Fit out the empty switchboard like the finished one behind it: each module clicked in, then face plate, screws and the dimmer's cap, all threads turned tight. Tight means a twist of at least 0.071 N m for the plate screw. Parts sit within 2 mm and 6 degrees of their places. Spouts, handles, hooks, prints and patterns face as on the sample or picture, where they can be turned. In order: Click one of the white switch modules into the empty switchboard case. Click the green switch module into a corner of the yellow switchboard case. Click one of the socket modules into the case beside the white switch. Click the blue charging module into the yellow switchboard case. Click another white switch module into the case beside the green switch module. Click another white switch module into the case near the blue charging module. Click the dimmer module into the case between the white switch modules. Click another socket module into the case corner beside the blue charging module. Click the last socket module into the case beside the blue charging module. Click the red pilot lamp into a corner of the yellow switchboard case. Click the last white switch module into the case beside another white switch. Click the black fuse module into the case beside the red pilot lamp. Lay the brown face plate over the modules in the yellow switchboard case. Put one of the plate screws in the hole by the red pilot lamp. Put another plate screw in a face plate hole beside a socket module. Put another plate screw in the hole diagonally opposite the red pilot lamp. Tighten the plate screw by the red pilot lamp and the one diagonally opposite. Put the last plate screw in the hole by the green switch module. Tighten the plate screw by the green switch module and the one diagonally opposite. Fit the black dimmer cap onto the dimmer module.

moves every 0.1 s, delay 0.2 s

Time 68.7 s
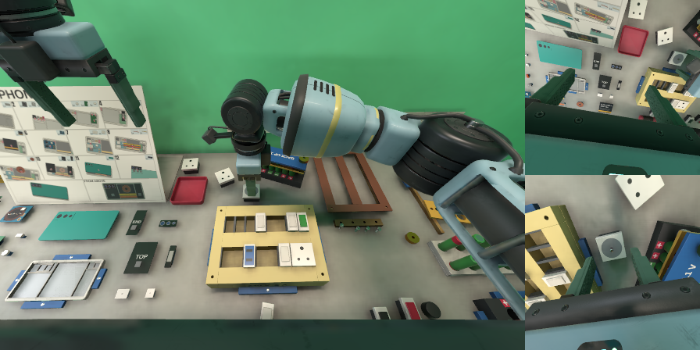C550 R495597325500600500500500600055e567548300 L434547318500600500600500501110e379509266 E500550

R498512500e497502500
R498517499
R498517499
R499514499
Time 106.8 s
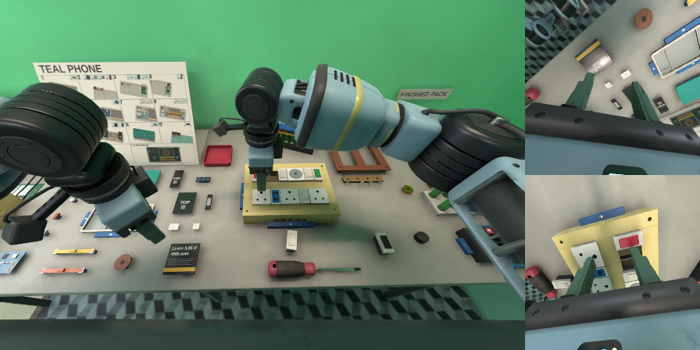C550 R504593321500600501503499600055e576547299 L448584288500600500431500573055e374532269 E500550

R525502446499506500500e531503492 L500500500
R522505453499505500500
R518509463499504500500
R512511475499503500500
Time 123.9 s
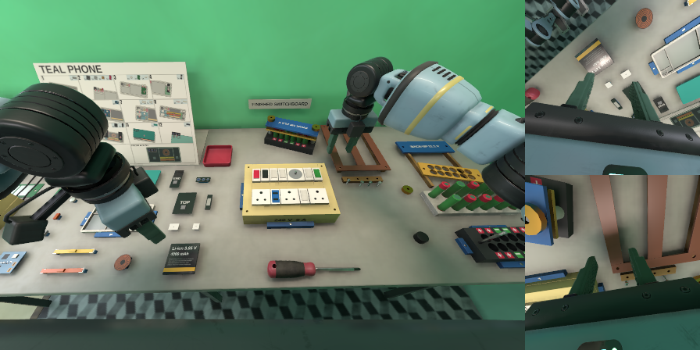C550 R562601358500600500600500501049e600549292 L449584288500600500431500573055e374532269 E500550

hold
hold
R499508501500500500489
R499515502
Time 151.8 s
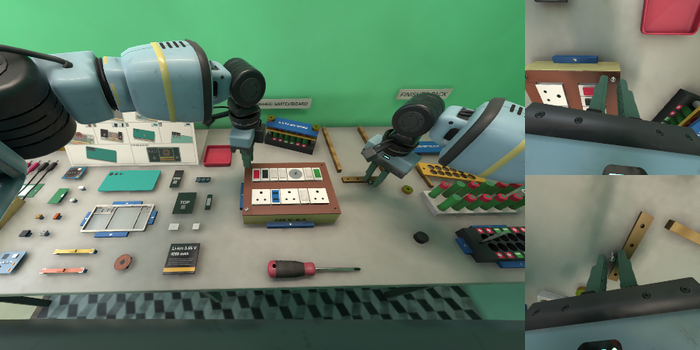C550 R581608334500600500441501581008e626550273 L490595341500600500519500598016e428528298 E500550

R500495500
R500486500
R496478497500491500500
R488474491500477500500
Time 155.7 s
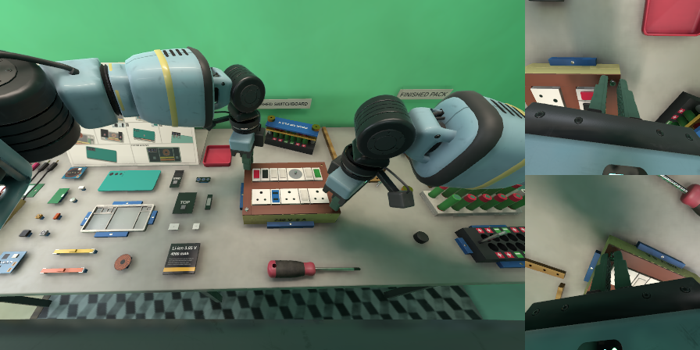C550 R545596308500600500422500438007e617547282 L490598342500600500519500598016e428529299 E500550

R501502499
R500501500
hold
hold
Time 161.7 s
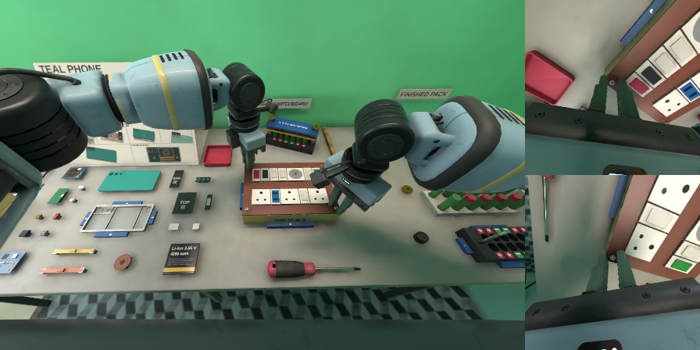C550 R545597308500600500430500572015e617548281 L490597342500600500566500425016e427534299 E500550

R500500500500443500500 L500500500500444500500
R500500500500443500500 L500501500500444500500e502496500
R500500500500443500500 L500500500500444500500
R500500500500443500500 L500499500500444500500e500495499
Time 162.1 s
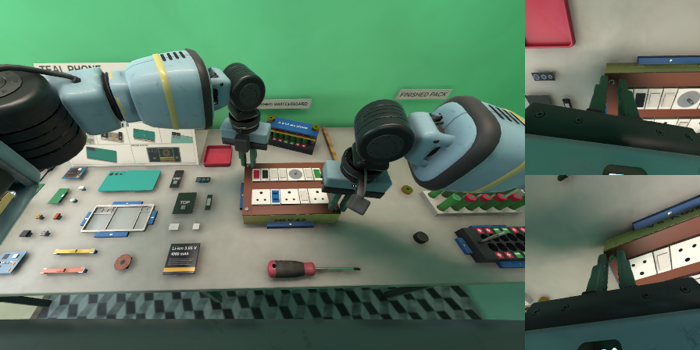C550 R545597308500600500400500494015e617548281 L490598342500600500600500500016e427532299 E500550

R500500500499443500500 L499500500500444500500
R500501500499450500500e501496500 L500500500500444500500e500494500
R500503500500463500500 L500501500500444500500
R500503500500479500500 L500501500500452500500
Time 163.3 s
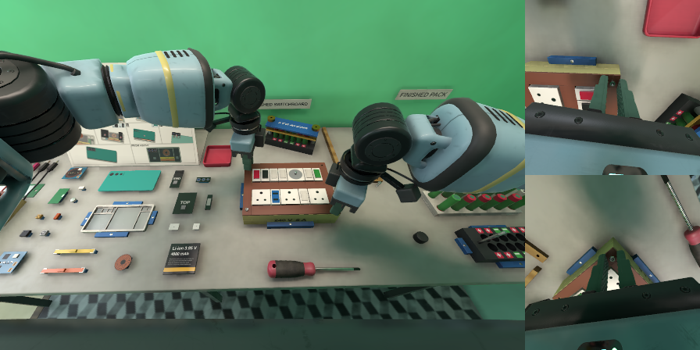C550 R545598308500600500452500412015e617547282 L490599342500600500516500599016e428529299 E500550

L500500500500500500500
hold
R500500500500513500500 L500500500500513500500
R500500500500537500500 L500500500500536500500
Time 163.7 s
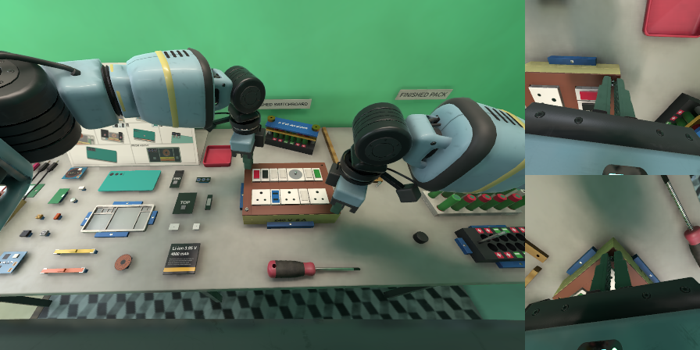C550 R545598308500600500452500412008e617547282 L490599342500600500517500599008e428529299 E500550

R500500500500553500500 L500500500500551500500e498504500
R500500500500558500500 L500500500500556500500
R500500500500559500500 L500500500500557500500e498504500
R500500500501559500500e500500500 L500500500500557500500
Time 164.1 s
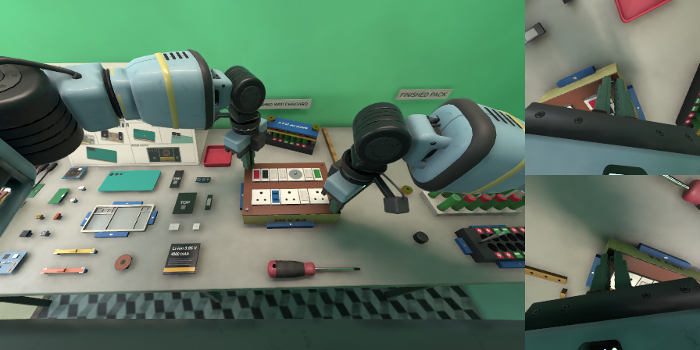C550 R545598308500600500407500462008e617549281 L490599342500600500574500567008e428531299 E500550

R500500500501559500500 L500500500500558500500
R500500500500559500500 L500500500500558500500e498504500
R500500500500559500500 L500500500499558500500
R500500500500559500500e500500500 L500500500499557500500e500502500
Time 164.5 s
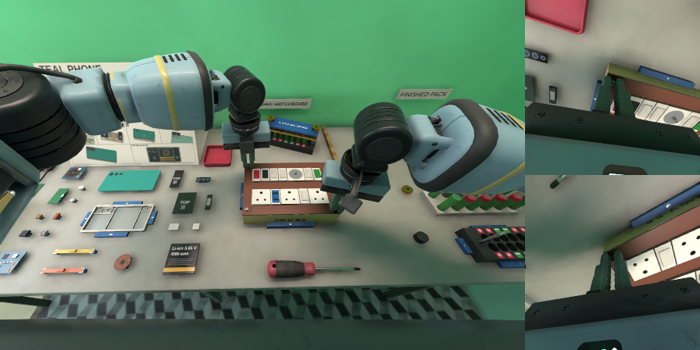C550 R545598308500600500412500547008e617549281 L490599342500600501599500488008e427533299 E500550

R500500500500559500500 L500500500500557500500
R500500500500559500500 L501500500500558499500
R500500500500559500500e500501500 L501500500500558499500e499503500
R500500500500559500500 L501500500500558500500
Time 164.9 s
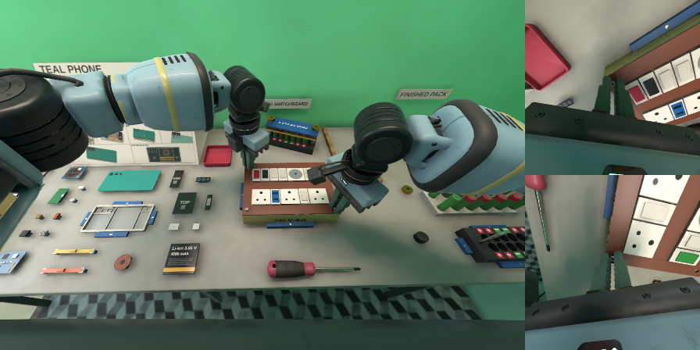C550 R545598308500600500480500598008e617550281 L490599342500600500556500417008e427535299 E500550

R500500500500559500500 L501500500500557500500
R500500500500559500500e499501501 L501500500500558500500e500502499
R500501500500559500500 L500500500500558500500
R500501500500559500500 L501500500500558500500
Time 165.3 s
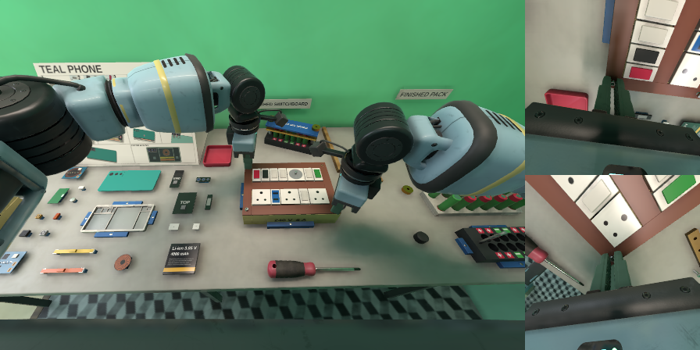C550 R546598307500600500563500578008e617550281 L490599342500600500474500403008e427536299 E500550

R500500500500551500500 L501500500499557500500e501502500
R500500500500537500500 L500500499499557500500
R500500500500524500500 L500500499500550500500
R500500500500515500500 L500500499500537500500e499501500
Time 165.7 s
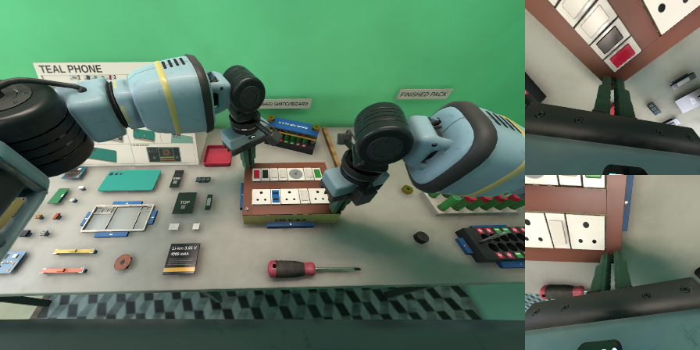C550 R545598307500600500599500516008e617552281 L490599342500600500410500457008e426537299 E500550

R500500500500508500500e501497500 L500500500500524500500
R500500500500503500500 L500500500499515500500
L500500500499508500500
L500500500500503500500
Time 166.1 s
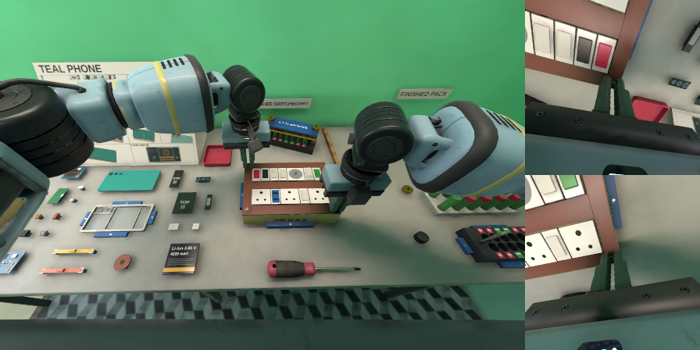C550 R545598307500600500600500501008e617551281 L490599342500600500400500497008e426537299 E500550

hold
hold
R500500500500500500510 L500500500500500500510
R500500500500500500508 L500500500500500500508
hold
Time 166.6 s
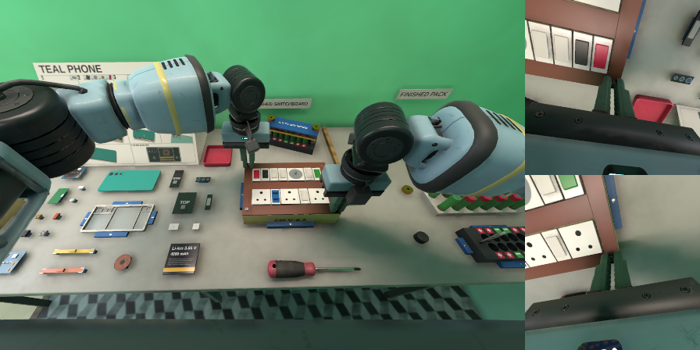C550 R545598307500600500600500501008e617551281 L490599342500600500400500499008e426538299 E500550

hold
R500499500500495500500 L500499500500494500500
R500497500500486500500 L500496500500485500500
R500496500500471500500 L500495500500472500500
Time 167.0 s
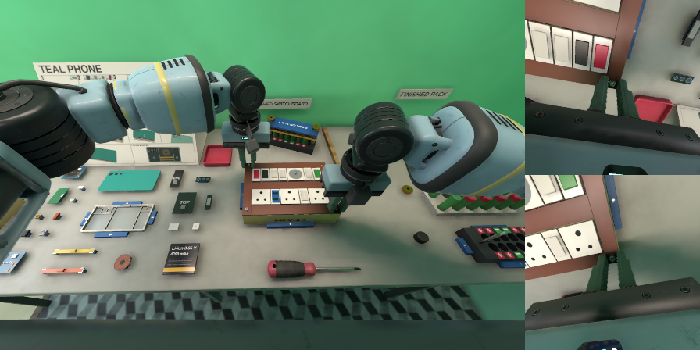C550 R545598307500600500600500502016e617551281 L490598342500600500400500499016e427538299 E500550

R500498500500456500500 L500497500500457500500e499495499
R500499500500446500500 L500500500500447500500
R500500500500443500500 L500500500500444500500e501495500
R500500500500443500500 L500500500500444500500
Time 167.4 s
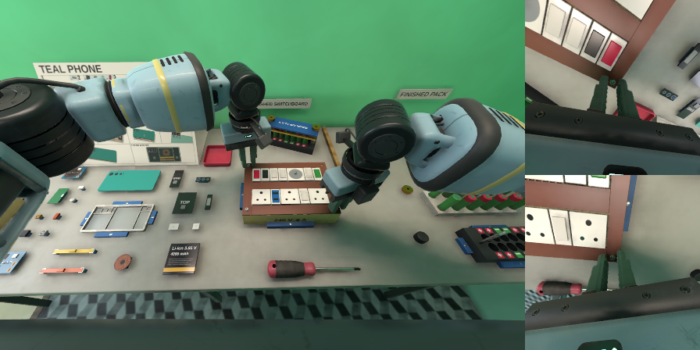C550 R545597308500600500587500550016e617550281 L490597342500600500413500450016e426536299 E500550

R500500500500443500500e499497501 L500499500500444500500
R500500500500442500500 L500501500500444500500
R500500500500442500500 L500500500500444500500e501495500
R500500500500443500500 L500500500500444500500
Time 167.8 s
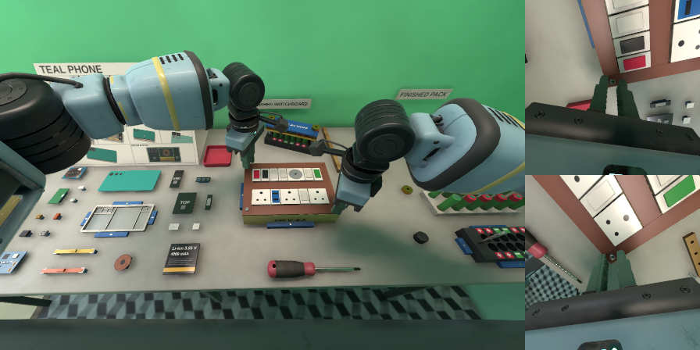C550 R545597308500600500519500598016e617550281 L490597342500600500479500402016e426535299 E500550

R500500500500443500500e501495500 L500500500500444501500
R500500500500443500500 L500500500500444500500
R500500500500443500500 L500499500500444500500e500494499
R500500500500443500500 L499500500500444500500
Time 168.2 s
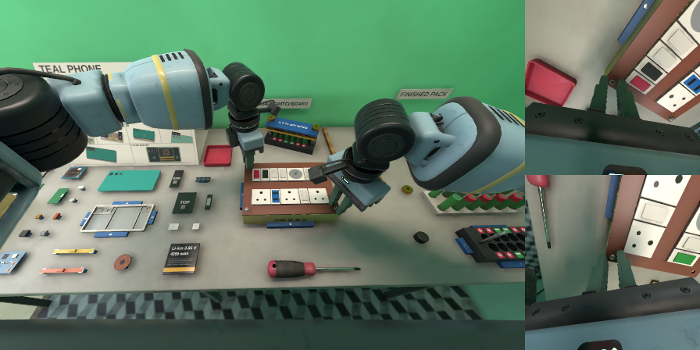C550 R545597307500600500438500578016e617548281 L490597342500600500558500419016e427534299 E500550

R500500500500442500500 L500500500500444500500
R501500500500442500500 L500501500500444500500e502495500
R500500500500443500500 L500500500500444500500
R500500500500443500500e501496500 L500499500500444500500
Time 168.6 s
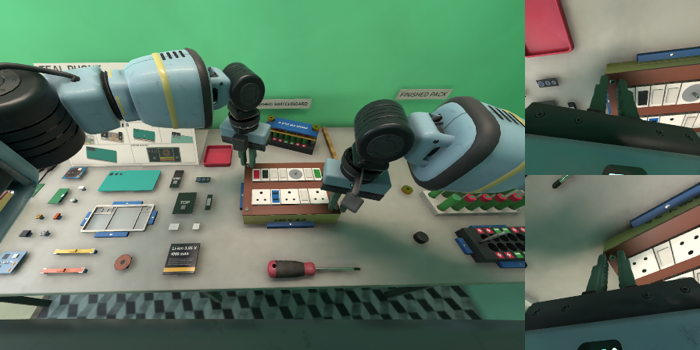C550 R545597307500600500400500505016e617549281 L490597342500600500599500489016e427532299 E500550

R500500500500442500500 L500500499500444500500
R500501501499450500500 L500500500500444500500e502496500
R500504500499464500500 L500500500500444500500
R500504500500479500500 L500501500500451500500e502495500
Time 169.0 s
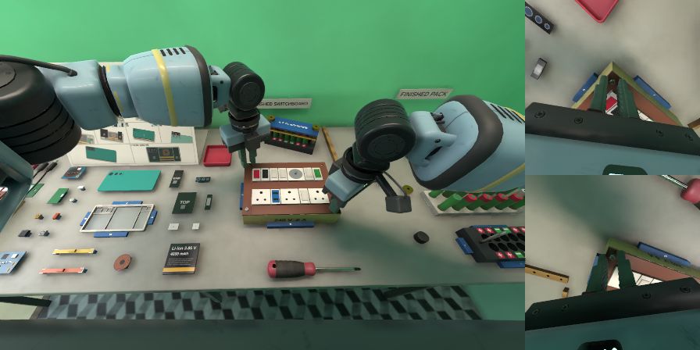C550 R546597307500600500430500428016e617547281 L490597341500600500575500566016e428530299 E500550

R500502500500491500500 L500504500500464500500
R500500500 L500504500500479500500
L500502500500491500500
hold
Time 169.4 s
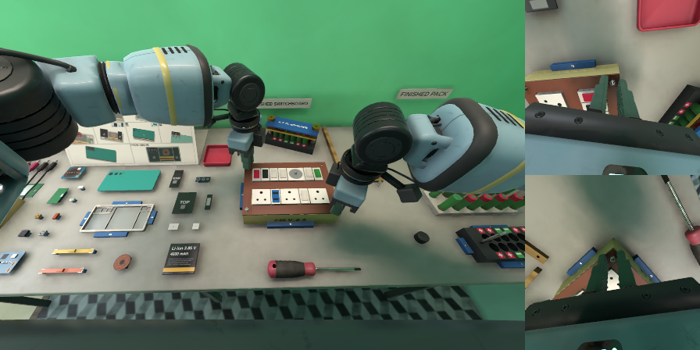C550 R545598307500600500452500412016e617548281 L490598342500600500520500598016e428529298 E500550

hold
R500500500500500501484 L500500500500501500485
hold
R500500500500500500500 L500500500500500500500
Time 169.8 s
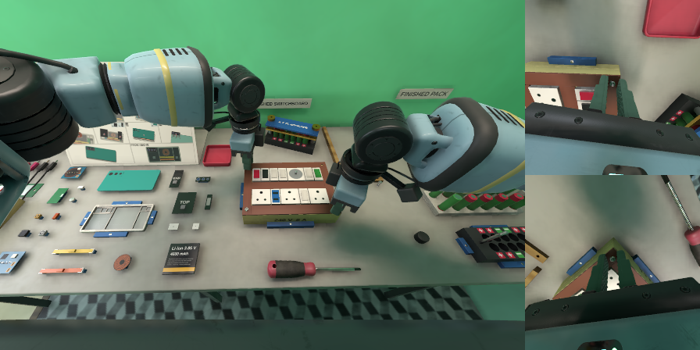C550 R545598307500600500452500412016e617548281 L490598342500600500516500599016e428529298 E500550

hold
R500500500500504500500 L500500500500504500500
R500500500500524500500 L500500500500524500500
R500500500500546500500e500499500 L500500500500545500500e500503499
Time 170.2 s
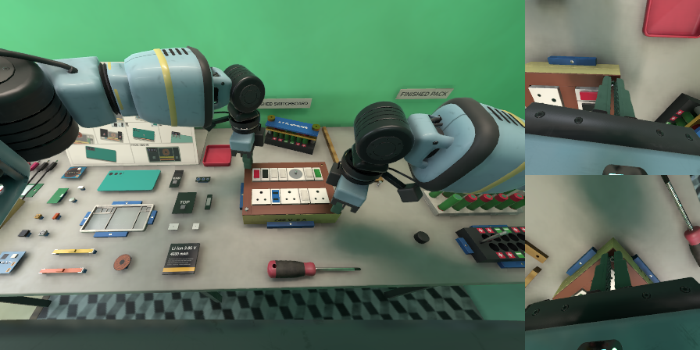C550 R545598307500600500452500412007e617548281 L490598342500600500517500599007e428529298 E500550

R500500500500557500500 L500500500500555500500
R500500500500559499500 L500500500500557500500
R500500500500559499500 L500500500500558500500e498504500
R500500500500559500500 L500500500500558500500
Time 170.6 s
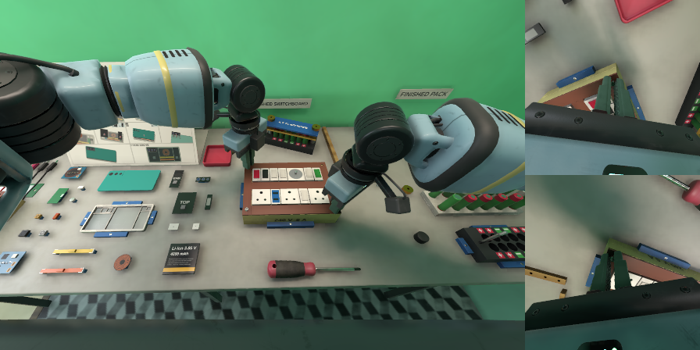C550 R545598307500600500408500462007e617549281 L490598342500600500574500568007e427531299 E500550

R500500500501559500500e500500500 L500500500499557500500e500503499
R500500500500559499500 L500500500499557500500
R500500500500559500500 L500500500500557500500
R500500500500559500500e500501500 L500500500500558500500e499503500
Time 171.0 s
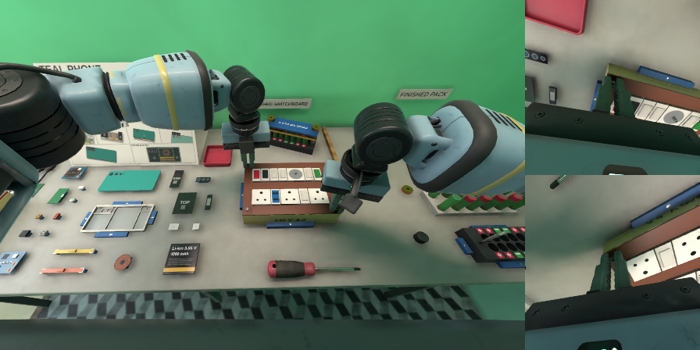C550 R545598308500600500412500547007e617550281 L490598342500600500599500488007e427533299 E500550

R500500500500559500500 L500501500500558500500
R500500500500559500500 L500501500500557500500e500501500
R500500500500559500500 L500501500500557500500
R500500500500559500500 L500501500500558500500
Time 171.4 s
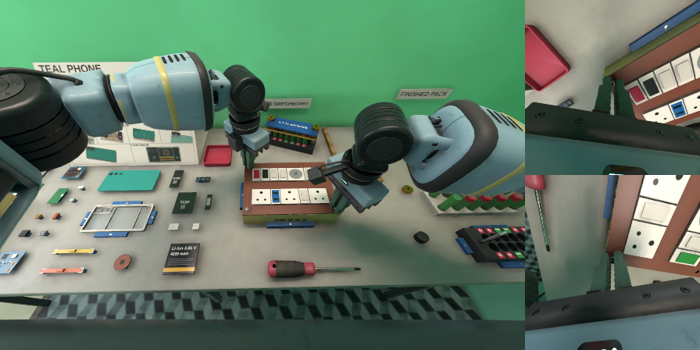C550 R545598308500600500480500598007e617550281 L490598342500600500556500417007e427534299 E500550

R500500500500559500500e499500501 L500501500500558500500e499504499
R500500500500558500500 L500501500500557500500
R500500500500558500500 L500501500500557500500e499503500
R500500500500557500500 L500501500500558500500
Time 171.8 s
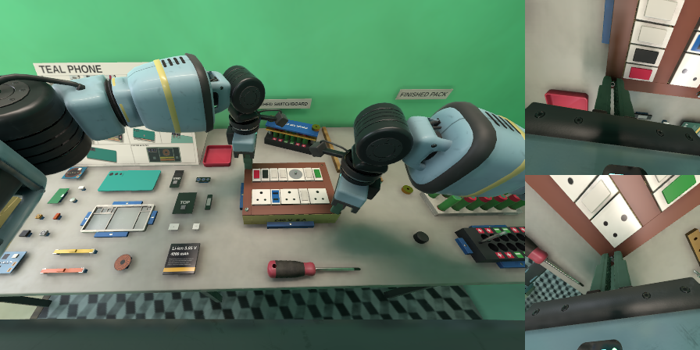C550 R545598308500600500563500578007e617551281 L490598342500600500474500403007e426536299 E500550

R500500500500544500500 L500501500500557500500e500501500
R500500500500530500500 L500501500500555500500
R500500500500519500500 L500501500500543500500
R500500500500512500500 L500501500499530500500
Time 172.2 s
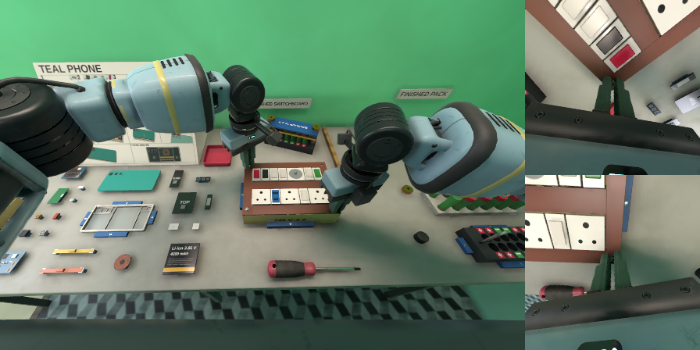C550 R545599308500600500599500516007e617552281 L490599342500600500410500456007e426537299 E500550

R500500500500506500500 L500501500499519500500
L500501500500512500500
hold
hold
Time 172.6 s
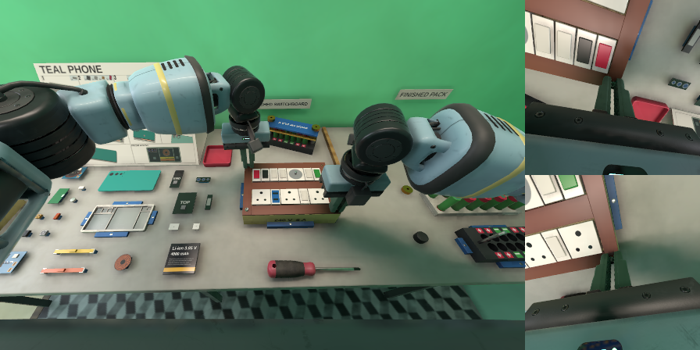C550 R545599308500600500600500500007e617553281 L490599342500600500400500496007e426538299 E500550

L500501500500500500500
hold
hold
R500500500500500500510 L500501500500499500510
R500500500500500500508 L500501500500499500509
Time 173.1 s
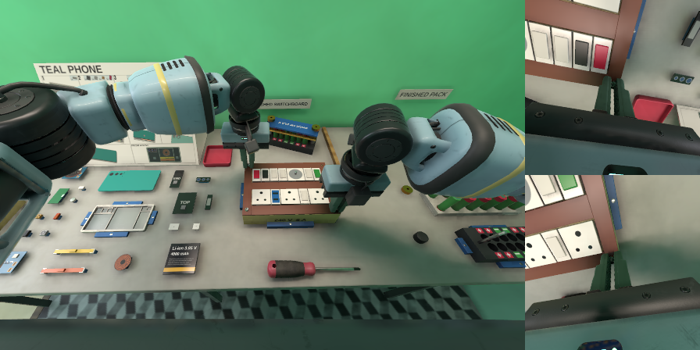C550 R545599308500600500600500501007e617553281 L490599342500600500400500500007e426538299 E500550

L500501500
L500499500500500500500
R500499500500498500500 L500499500500499500500
R500497500500490500500 L500497500500490500500e501493500
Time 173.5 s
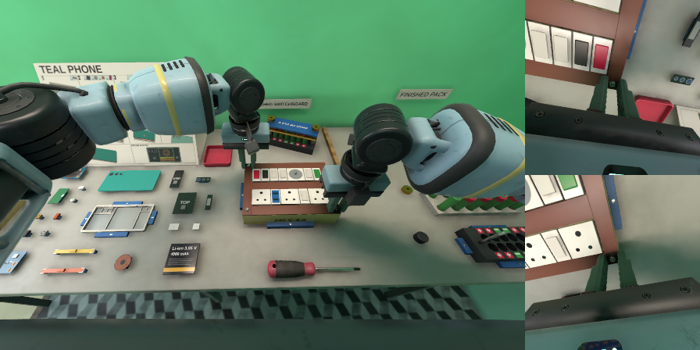C550 R545599308500600500600500501017e617553281 L490599342500600500400500499016e426538299 E500550

R500495500500479500500 L500495500500479500500
R500496500500463500500e500494501 L500496500500464500500
R500499500500450500500e499495501 L500499500500451500500
R500500500500444500500 L500500500500445500500
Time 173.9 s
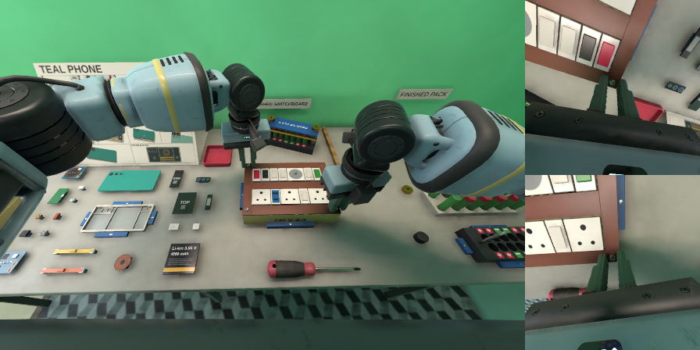C550 R545597308500600500595500532015e617551281 L490597342500600500405500469016e426536299 E500550

R500500500500443500500 L500500500500444500500
R501500500500443499500e500497501 L500500500500444500500e501496499
R500501500500443499500 L500500500500444500500
R500500500500443500500 L500499500500444500500
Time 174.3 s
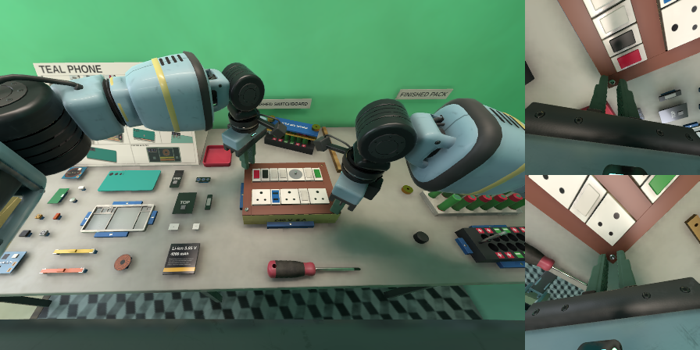C550 R546597308500600500539500592015e617550281 L490597342500600500459500409016e426535299 E500550

R500500500500442500500 L500500500500444500500e501497500
R500500500500442500500 L500500500500444501500
R500500500500443500500e500496501 L500500500500444500500e503495499
R500500500499443500500 L500501500500444500500
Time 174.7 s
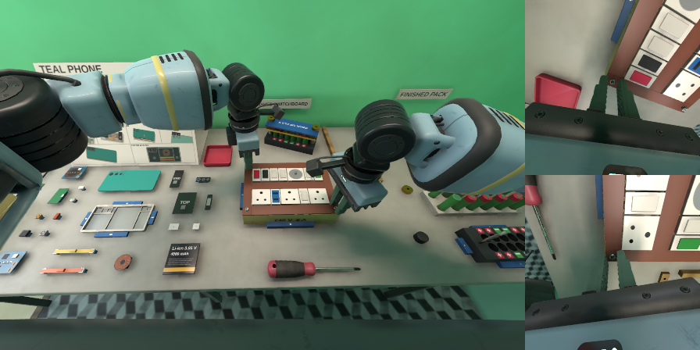C550 R546597308500600500456500590015e617550281 L490597342500600500540500408016e427534299 E500550

R500500500500443500500 L500500500500444500500
R500500500500442500500 L500500500500444500500e502496500
R500500500500443500500 L500500500500444500500
R500500500500443500500 L500499500500444500500e500495499
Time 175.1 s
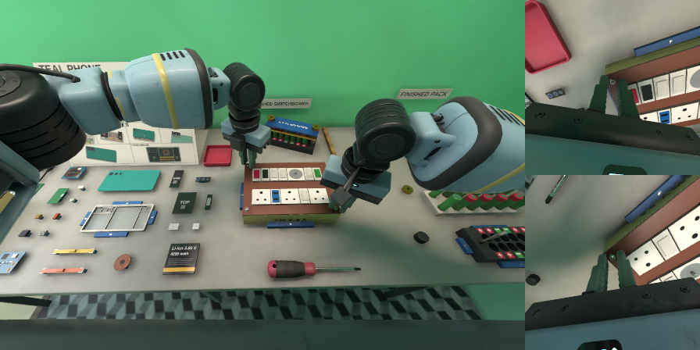C550 R546597308500600500403500526015e617549281 L490597342500600500595500468016e427533299 E500550

R500501500500442500500 L500501500500444500500
R500500500500442500500e500497500 L500500500500444500500e500494500
R500500500499445500500 L500500500500444500500
R500502500499457500500 L500499500500444500500e501493499
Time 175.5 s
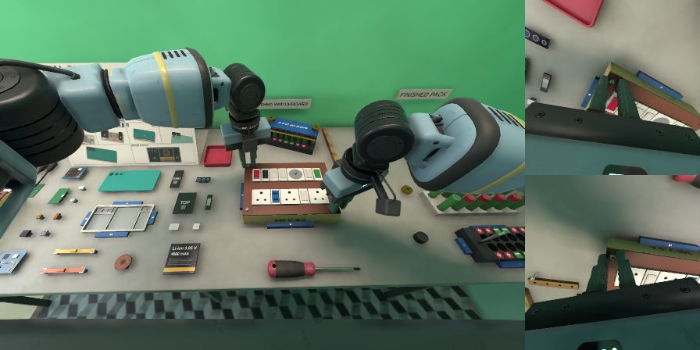C550 R546597308500600500418500443015e617549281 L490598342500600500587500550016e428531299 E500550

R500504500500471500500 L500500500500446500500
R500504500500485500500 L500503500500458500500
L500505500500471500500
L500504500500485500500
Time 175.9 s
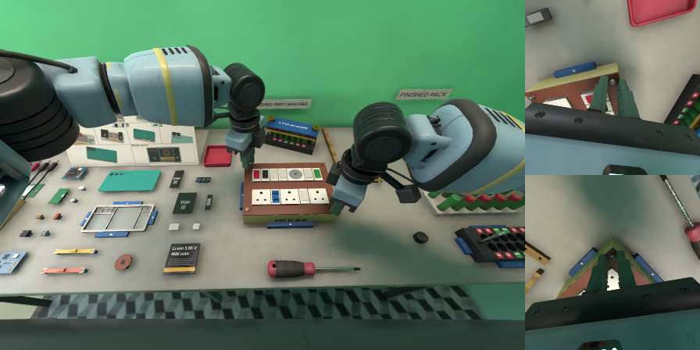C550 R546599308500600500452500412015e617549281 L490598342500600500529500596016e428529299 E500550

hold
hold
hold
R500500500500500500485 L500500500500500500484
hold
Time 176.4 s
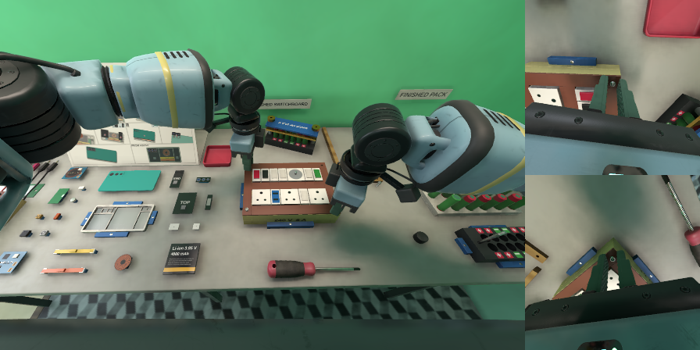C550 R545599308500600500453500412015e617549281 L490599342500600500516500599016e428530299 E500550

hold
hold
R500500500500513500500 L500500500500513500500
R500500500501537500500 L500500500500536500500e500500500
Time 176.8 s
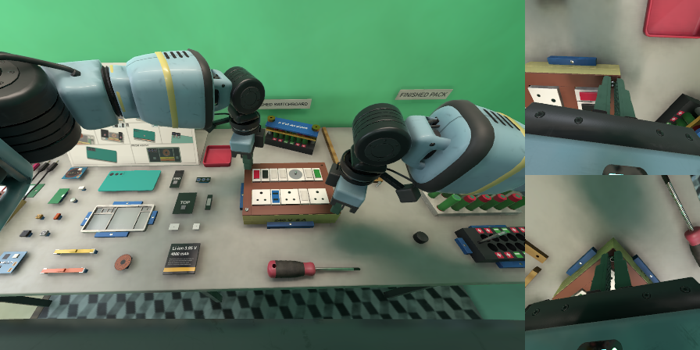C550 R545599308500600500453500412007e617549281 L490599342500600500516500599008e428530299 E500550

R500500500501553500500e500500500 L500500500500552500500
R500500500500558500500 L500500500500557500500
R500500500500559500500 L500500500500557500500
R500500500500559500500e500500500 L500500500500557500500e499504500
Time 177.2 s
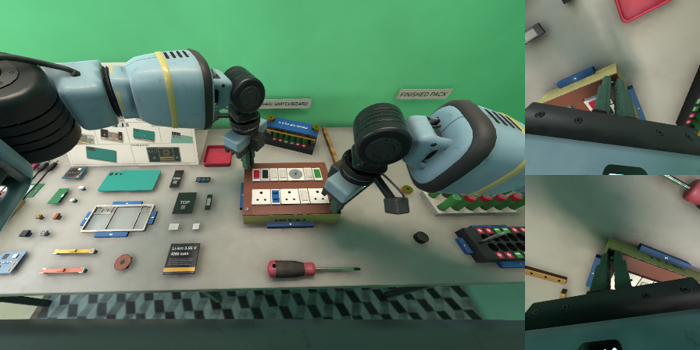C550 R545599308500600500408500462007e617550281 L490599342500600500574500567008e428531299 E500550

R500500500500559500500 L500500500500557500500
R500500500500559500500 L500500500500558500500
R500500500500559500500 L500500500500558500500e499502500
R500500500500559500500 L500500500500557500500
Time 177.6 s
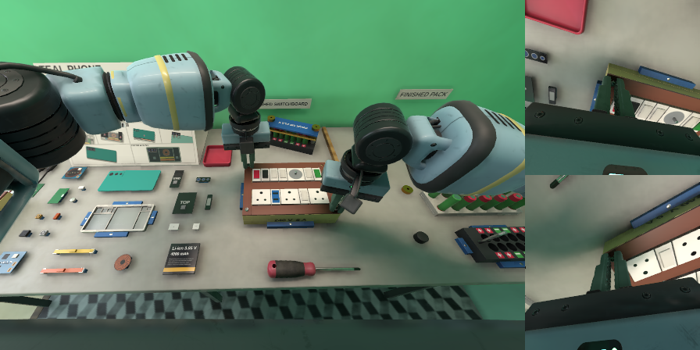C550 R545599308500600500412500547007e617550281 L490599342500600500599500488008e427533299 E500550

R500500500500559499500e499500501 L500500500500557500500
R500500500500559499500 L500500500499558500500
R500500500500559500500 L500500500499558500500e500503500
R500500500500559500500 L500500500500557500500
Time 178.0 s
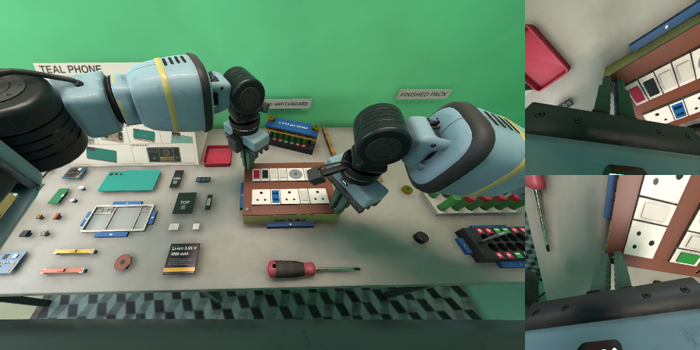C550 R545599308500600500480500598007e617551281 L490599342500600500556500417008e427535299 E500550

R500500500500559500500e500501500 L500500500500557500500
R500500500500559500500 L500500500500558500500e499503500
R500500500500559500500 L500500500500558500500
R500500500500559500500 L500500500500558500500e500500500
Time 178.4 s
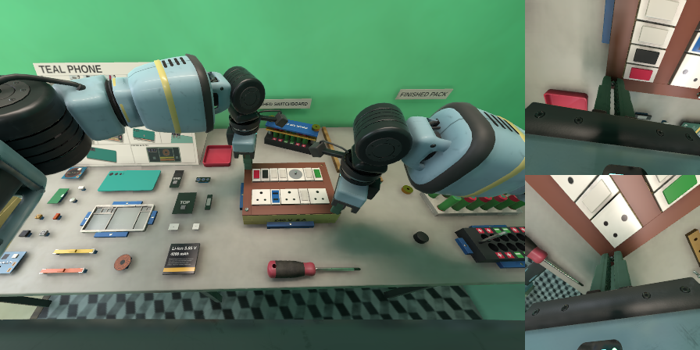C550 R545599308500600500563500578007e617552281 L490599342500600500474500403008e427536299 E500550

R500500500500551500500 L500500500500558499500
R500500500500537500500 L500500500500557500500
R500500500500524500500 L500500500500549500500e499503500
R500500500500515499500 L500500500500536500500
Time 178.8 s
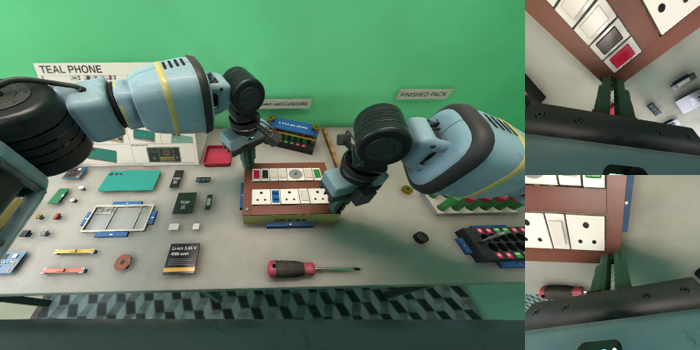C550 R546599308500600500599500516007e617553281 L490599342500600500410500457008e426537299 E500550

R500500500500508499500 L500500500500524500500
R500500500500503500500 L500500500500515500500
L500500500500508500500
hold
